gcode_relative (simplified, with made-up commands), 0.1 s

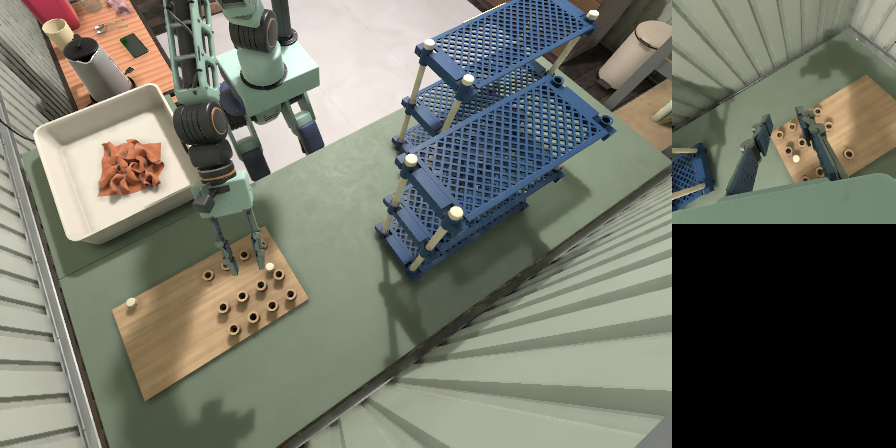R 612 -319 1075, 61 -20 -76, -31 -95 0, 43. Base. Camera 887 -284 1738, -34 23 -91, 53 84 1

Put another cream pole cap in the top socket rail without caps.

G91 G1 X-9.9 Y-18.4 Z-11.3 A0.0 B-0.1 C-0.4 S43.3
